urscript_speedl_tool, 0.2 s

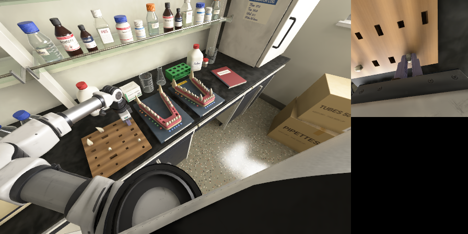R -281 573 400, 0 100 0, -61 0 79, 12. Base. Camera 610, 0 79 61, 100 0 0

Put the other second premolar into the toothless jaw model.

speedl(in_tool([-0.001, 0.000, -0.089, 0.00, 0.00, 0.00]), a=5)
rq_move(235)
set_base([0.000, 0.000, 0.00])
